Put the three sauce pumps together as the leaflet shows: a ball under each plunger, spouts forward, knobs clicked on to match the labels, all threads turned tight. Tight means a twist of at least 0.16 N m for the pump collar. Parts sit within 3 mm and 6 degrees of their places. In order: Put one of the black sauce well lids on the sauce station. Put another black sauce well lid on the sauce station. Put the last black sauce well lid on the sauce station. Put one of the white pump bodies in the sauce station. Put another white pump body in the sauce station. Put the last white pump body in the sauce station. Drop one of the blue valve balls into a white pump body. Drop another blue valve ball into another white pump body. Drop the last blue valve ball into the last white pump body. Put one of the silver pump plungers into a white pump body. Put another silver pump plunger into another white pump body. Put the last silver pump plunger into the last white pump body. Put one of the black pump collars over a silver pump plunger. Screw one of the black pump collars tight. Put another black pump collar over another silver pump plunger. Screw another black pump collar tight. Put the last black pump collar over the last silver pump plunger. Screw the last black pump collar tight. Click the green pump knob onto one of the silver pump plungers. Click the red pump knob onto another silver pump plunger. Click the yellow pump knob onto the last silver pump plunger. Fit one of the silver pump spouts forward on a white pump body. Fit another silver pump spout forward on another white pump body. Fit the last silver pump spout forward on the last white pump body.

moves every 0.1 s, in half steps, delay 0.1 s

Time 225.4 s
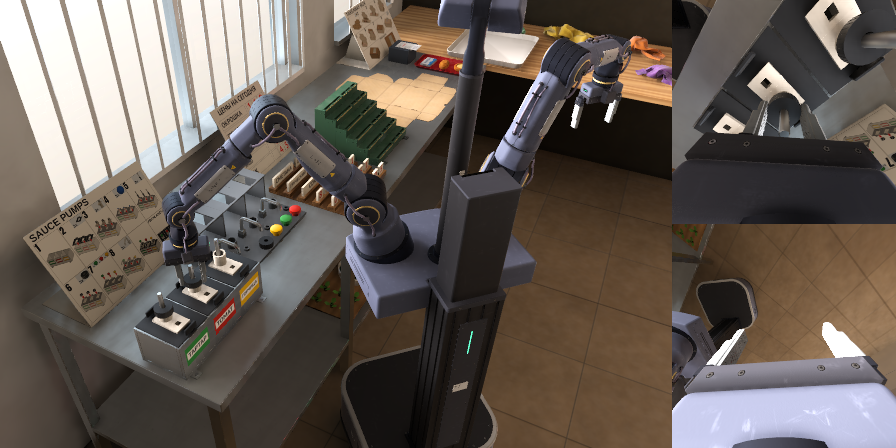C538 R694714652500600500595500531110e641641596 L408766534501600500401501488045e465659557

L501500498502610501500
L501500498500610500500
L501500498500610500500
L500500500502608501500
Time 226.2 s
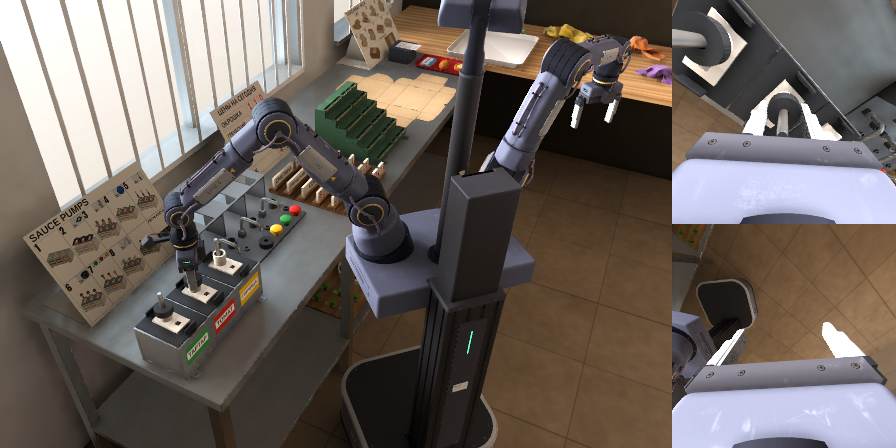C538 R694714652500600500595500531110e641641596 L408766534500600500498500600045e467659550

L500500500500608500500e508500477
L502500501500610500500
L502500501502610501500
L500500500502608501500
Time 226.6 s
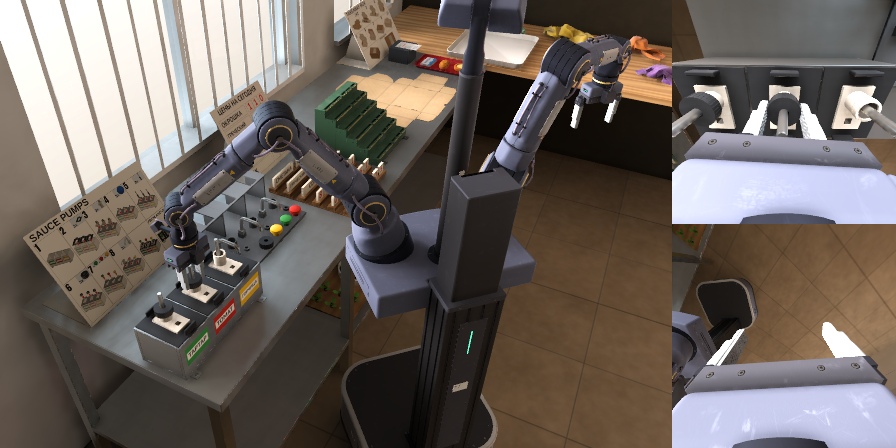C538 R694714652500600500595500531110e641641596 L408766534500600499561500579045e468659546

L500500500500610500500
L502500501500610500500
L502500501500610500500
L502500501500612500500
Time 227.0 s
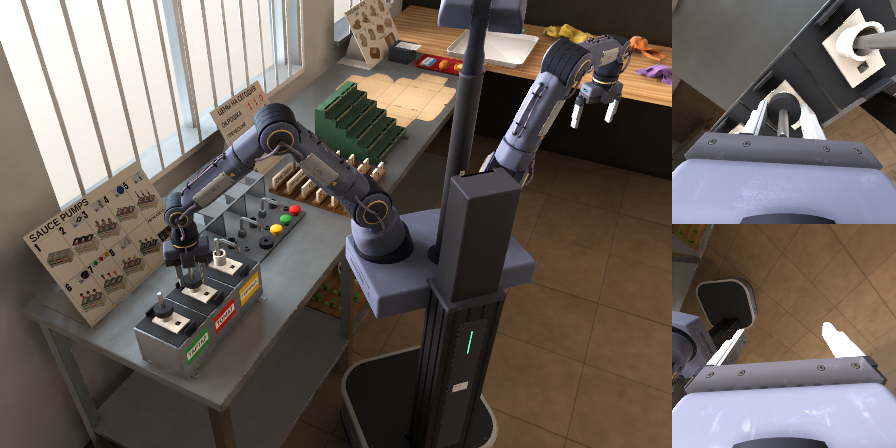C538 R694714652500600500595500531110e641641596 L408767534500600500599500515045e469659543

L500500500500614500500
L501500498500608500500
L501502498500574500500
L500502500500532500500
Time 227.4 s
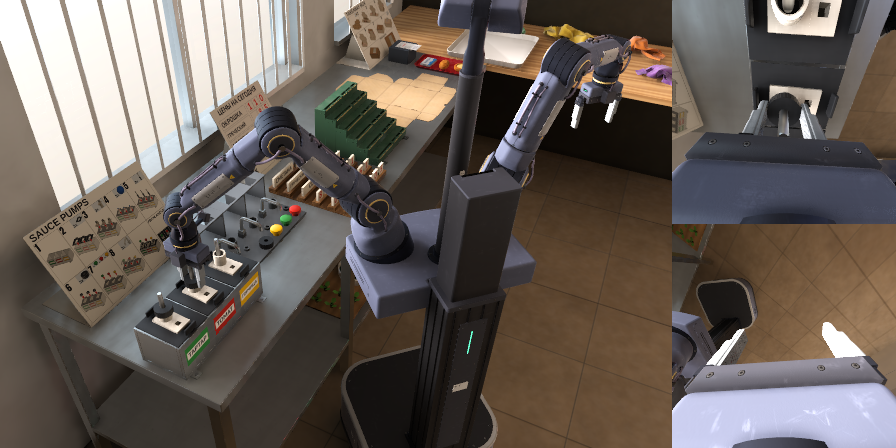C538 R694714652500600500595500531110e641641596 L408767534500600500583500444043e469660540

hold
hold
L502502501500504500500
L502502501500500500511
hold
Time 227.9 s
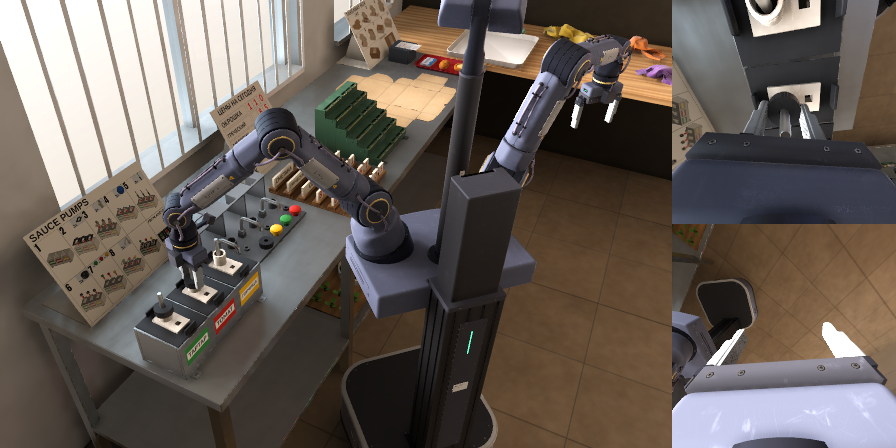C538 R694714652500600500595500531110e641641596 L408767533500600500576500435044e469660540

L502502501500500500500
hold
hold
hold
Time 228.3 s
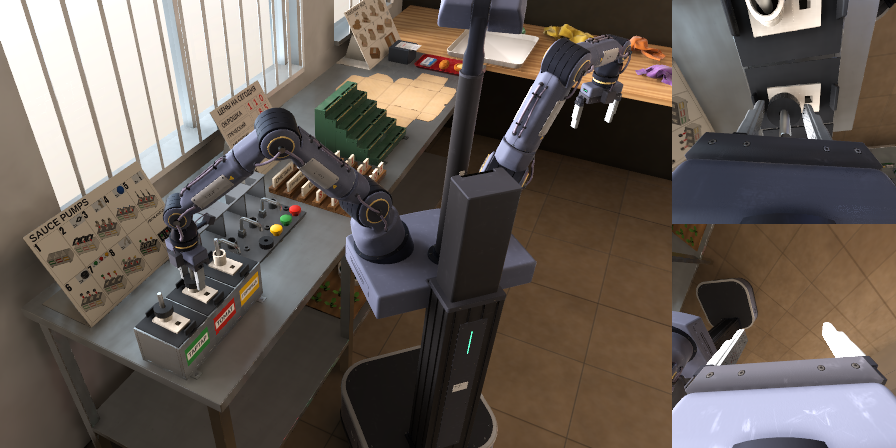C538 R694714652500600500595500531110e641641596 L408767534500600500577500436055e469660540

L502494501
L503478503500496500500
L505460510500492500500
L513450530500484500500
L523456550500476500500
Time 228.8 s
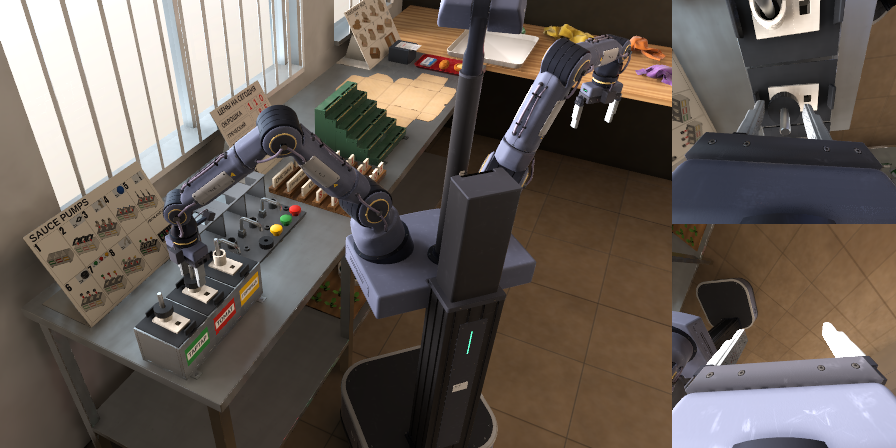C538 R694714652500600500595500531110e641641596 L409763534500600500578500438055e471658541

L531474564500468500500
L535492571500464500503
L538508581500462500500
L540516588500462500500
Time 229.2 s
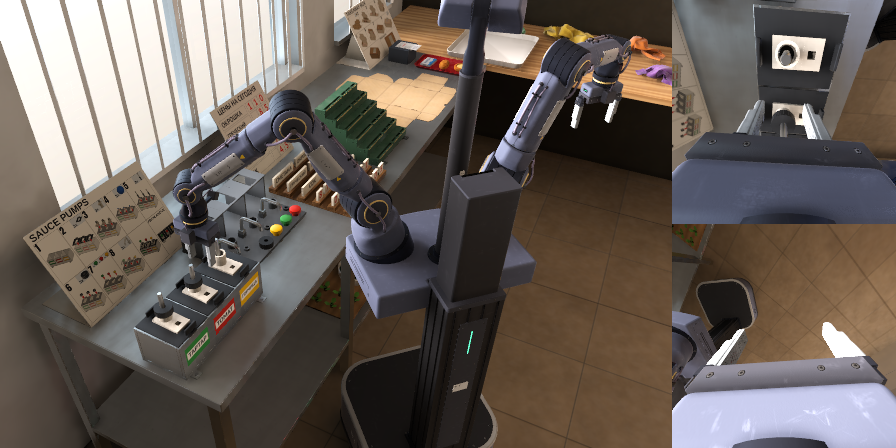C538 R694714652500600500595500531110e641641596 L415757548500600500591500458055e478651549

L544522593500462500500
L544524593501464498500
L544524593501464498500
L542522593500462500500
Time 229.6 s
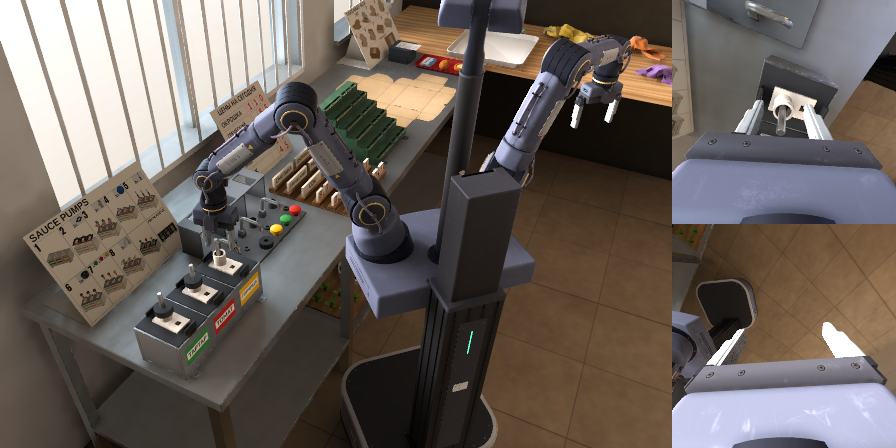C538 R694714652500600500595500531110e641641596 L423762565500600500598500480058e479650552

L545524596502460501500e488506511
L545524596502462501500
L544524593500462500500
L544524593501462498500
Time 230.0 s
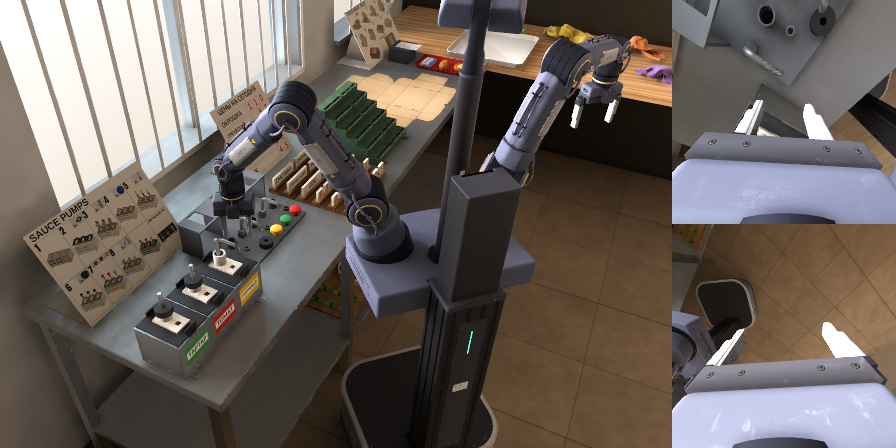C538 R694714652500600500595500531110e641641596 L432766584500600500600500507058e477651555

L538528585501462498500
L535534578502462501500
L532542568502462501500
L528550558500466500500
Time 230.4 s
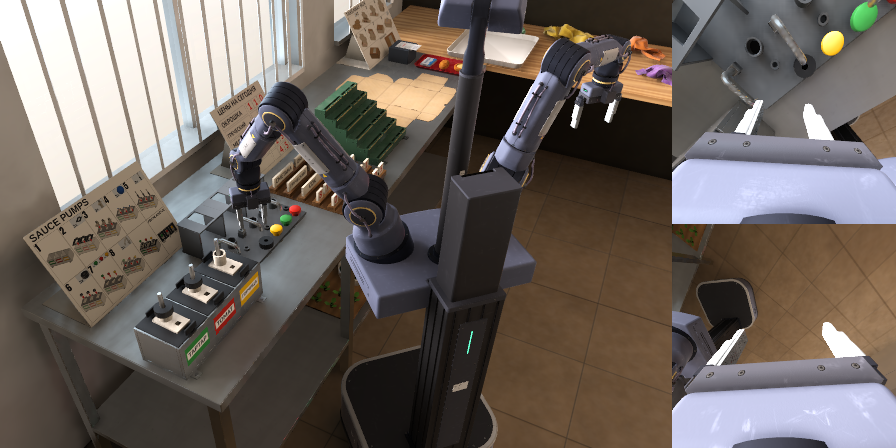C538 R694714652500600500595500531110e641641596 L440773603500600500594500533058e470655561

L524568548500472500500
L519580538500480500500
L513576524503488499500
L506556508502494501500
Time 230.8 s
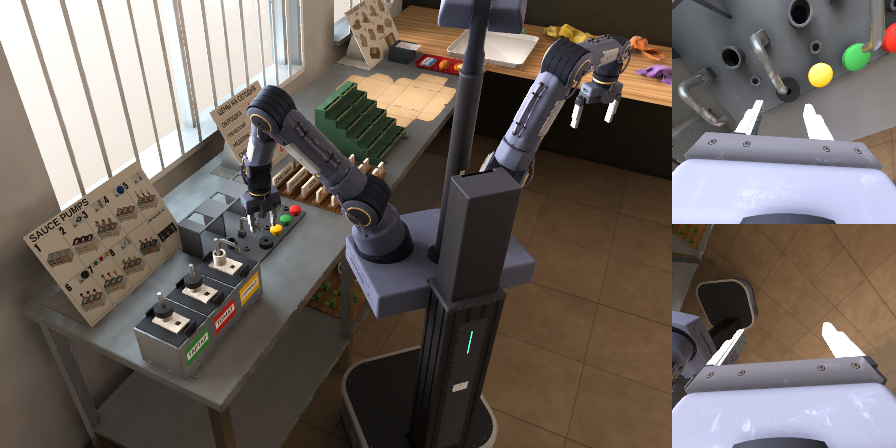C538 R694714652500600500595500531110e641641596 L446786613500600499586500551058e462663573

L503530499
L501510498500498500500
hold
hold
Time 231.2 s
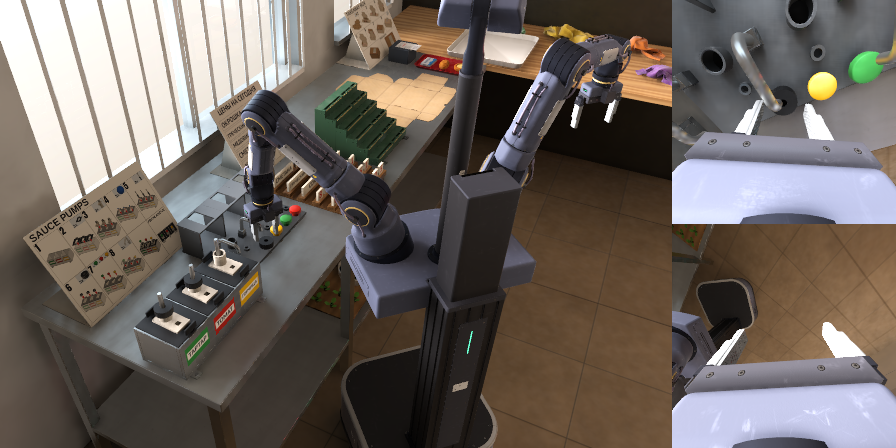C538 R694714652500600500595500531110e641641596 L446794615500600500584500554058e458667578

L499514496
L499528496
L501536498e482526515
L500532500e485524514
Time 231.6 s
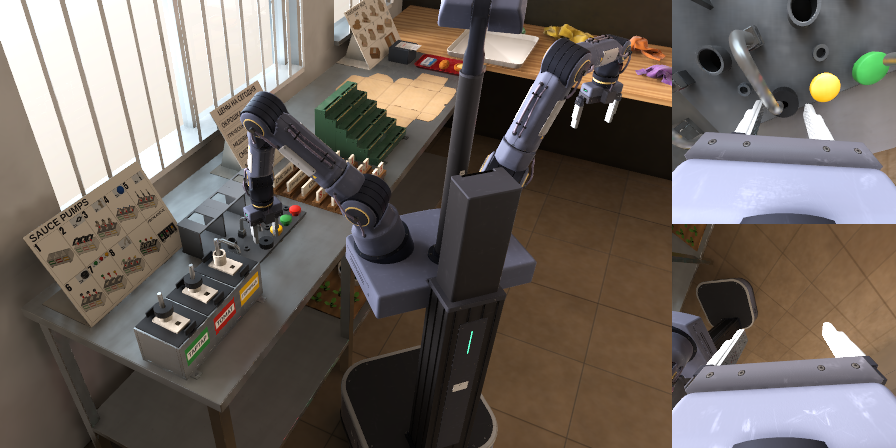C538 R694714652500600500595500531110e641641596 L446797614501600500584500554058e457669579

L501522498e490516509
Le496506505
hold
L501498498500500500474
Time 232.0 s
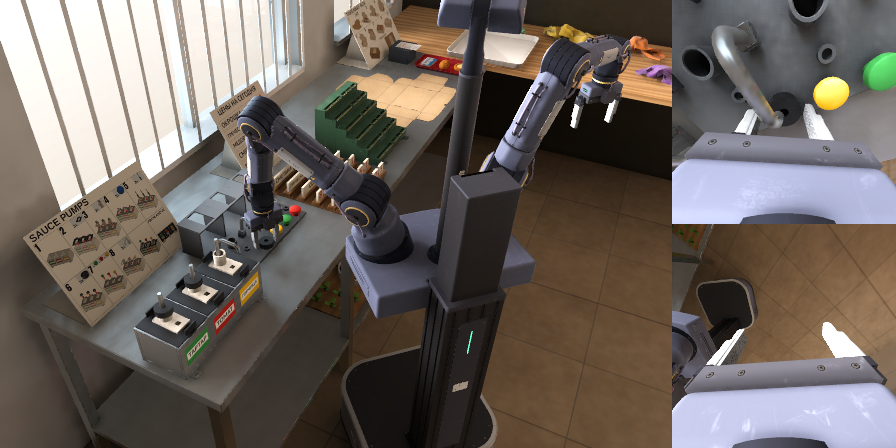C538 R694714652500600500595500531110e641642596 L446802614501600500584500554058e455673581

hold
hold
hold
hold
hold
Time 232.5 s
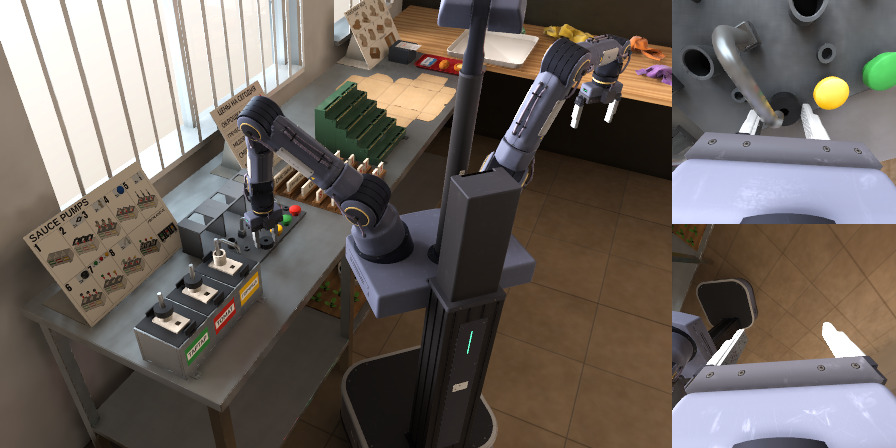C538 R694714652500600500595500531110e641641596 L446802614501600500584500554045e455673581

hold
hold
L501484492
L501470484
L501462473
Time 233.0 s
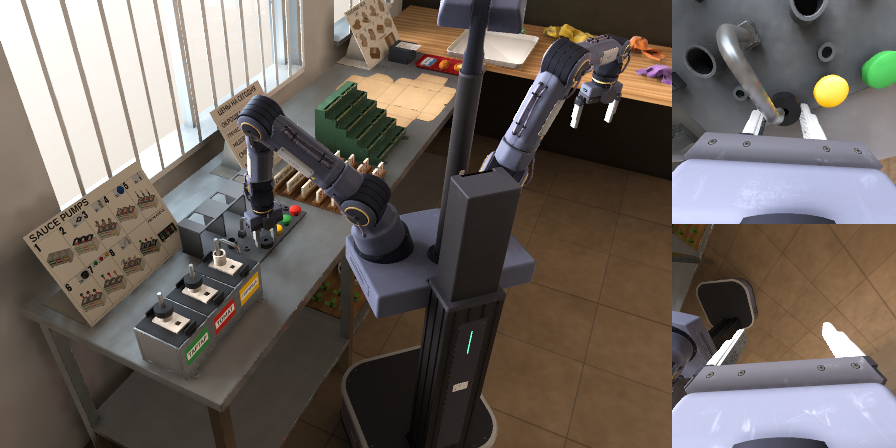C538 R694714652500600500595500531110e641641596 L446800614500600500584500554045e455672580

L504458465
L501438473500496500500
L498416482500490500500
L490398480500482500500
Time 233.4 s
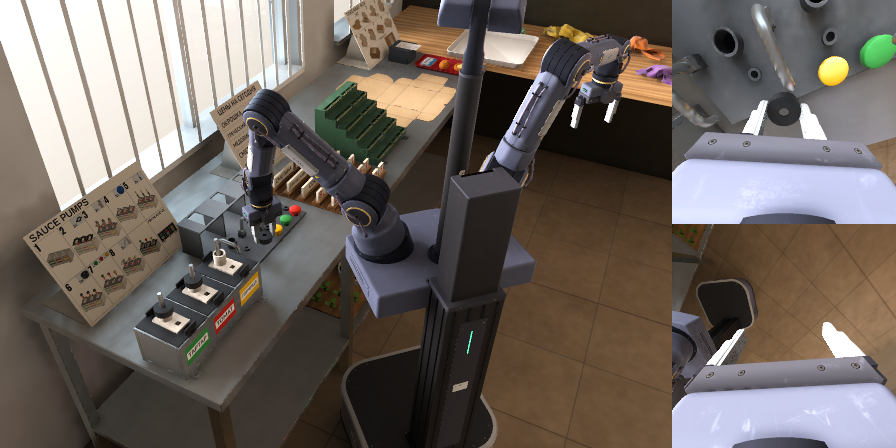C538 R694714652500600500595500531110e641641596 L446789608500600500583500556045e460664573

L486400468500474500500
L483418463500466500500
L483444464500462500500
L482462466501462498500
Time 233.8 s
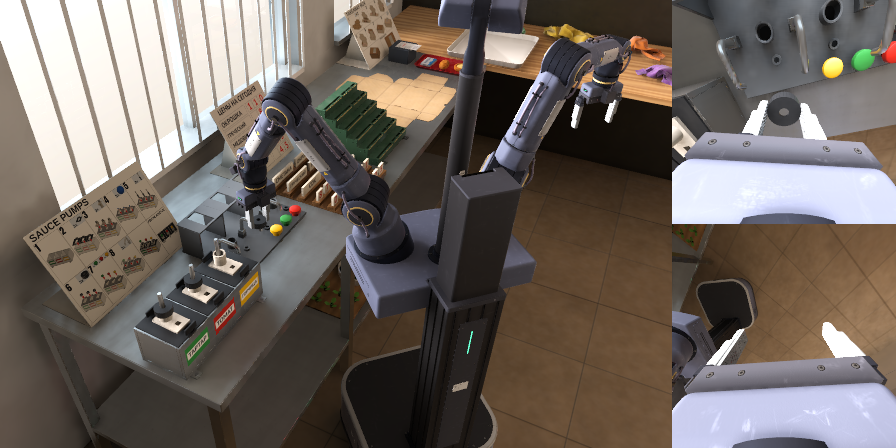C538 R694714652500600500595500531110e641641596 L443770601500600500568500574045e475651562

L481464462501460498500
L479464457500460500500
L477466456500462500500
L476468452498460499500
